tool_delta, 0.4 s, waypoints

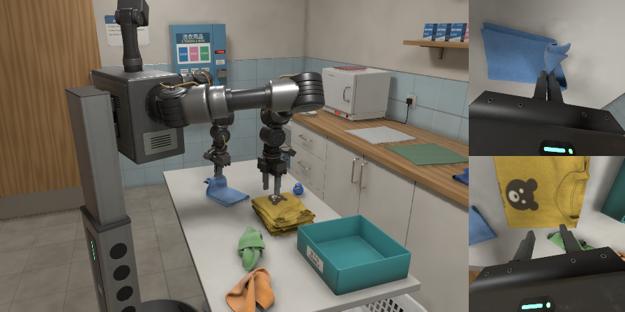R 127 583 1247, 0 100 0, 60 0 -80, 50. L -87 648 1531, -8 99 9, -65 -12 75, 5. Base. Camera 1533, -1 34 94, 100 2 0

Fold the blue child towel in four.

R500506498500500500500 L501453499494499500495 B500500499
